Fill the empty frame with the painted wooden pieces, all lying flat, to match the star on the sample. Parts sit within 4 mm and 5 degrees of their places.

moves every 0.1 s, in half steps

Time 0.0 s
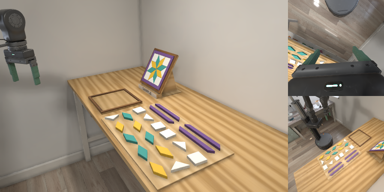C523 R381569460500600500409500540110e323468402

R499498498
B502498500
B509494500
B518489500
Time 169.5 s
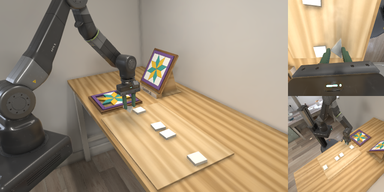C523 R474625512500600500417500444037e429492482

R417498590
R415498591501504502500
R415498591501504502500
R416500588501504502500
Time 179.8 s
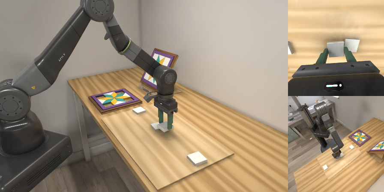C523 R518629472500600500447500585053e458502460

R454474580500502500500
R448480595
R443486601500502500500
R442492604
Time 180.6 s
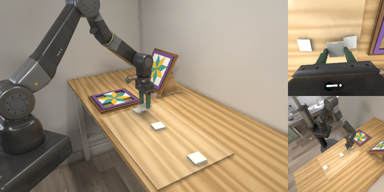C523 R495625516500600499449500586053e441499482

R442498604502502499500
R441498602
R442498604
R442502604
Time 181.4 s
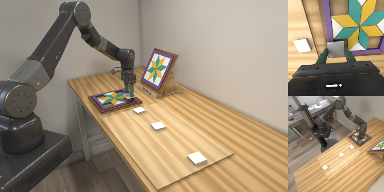C523 R472628559500600500451500587053e426510504

R482518533
R491516514
R497514502
R499510498
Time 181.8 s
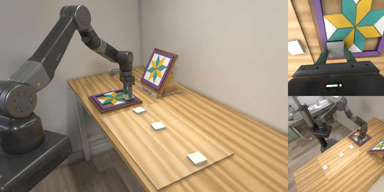C523 R471632562500600500451500587053e425514507

R499506498
hold
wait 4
R500498497
hold
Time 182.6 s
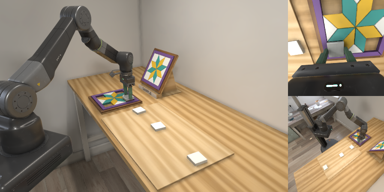C523 R471633562500600500451500587053e425514507

R500498497
hold
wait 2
R500500500
R500504500
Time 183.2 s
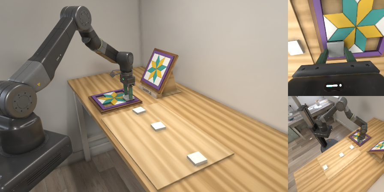C523 R471633562500600500451500587053e425514507

R499508498
R499510498
R499510498
R499508498
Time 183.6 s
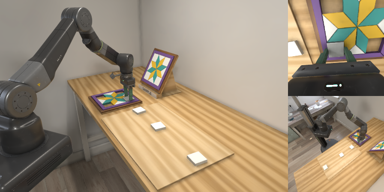C523 R471636562500600500451500587053e425516508

R499506498
R499504498
hold
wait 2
R499498498500500500510
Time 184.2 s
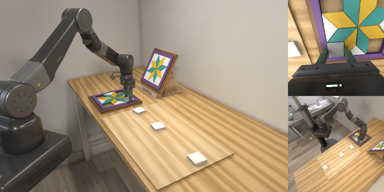C523 R471636562500600500451500587053e426516508

R499498498500500500509
hold
hold
hold
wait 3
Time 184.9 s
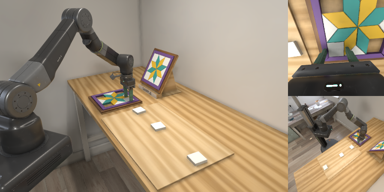C523 R471636562500600500451500587062e426516508

R499482498
R501466494500500500508
R510460480
R521460460500502500500
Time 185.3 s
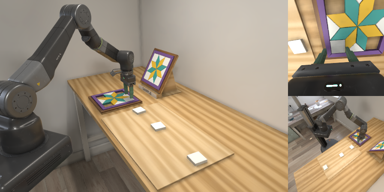C523 R473630559500600500451500587062e425513506

R533464434
R545468413
R555474398500502500500
R559480390
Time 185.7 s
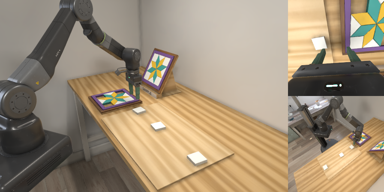C523 R483624539500600500452500588070e430504495

R559488388500502500500
R558494386
R558498386498502501500
R558500389
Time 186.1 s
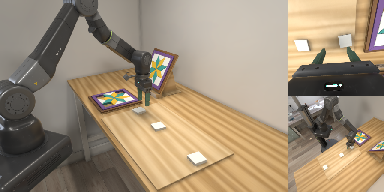C523 R496623515499600500454499589070e439499483

R558498389499502498500
R558498389
R559498388499502498500
R559498388
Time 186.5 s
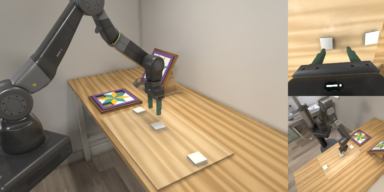C523 R510623490500600500455500589070e448497471

R558498389500504500500
R558498389
R558498389
R558498389499502498500
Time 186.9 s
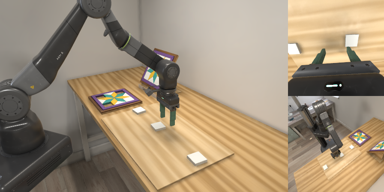C523 R523623465500600501456499590070e456499457

R558500389
R558502389499502498500
R556508387
R556514390
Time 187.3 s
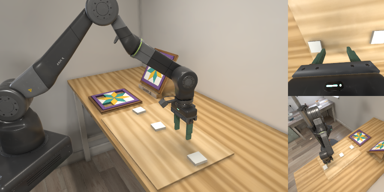C523 R536624441500600501457499590070e465503444

R550520402498502501500
R542522418
R531524440499502498500
R517526463
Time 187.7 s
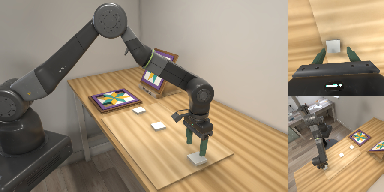C523 R544630425499600500458500591070e473511435

R507524483
R502516496
R498510501
R498504501
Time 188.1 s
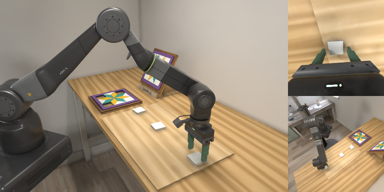C523 R545634423500600500459500591070e475514434

hold
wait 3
R496498501
hold
hold
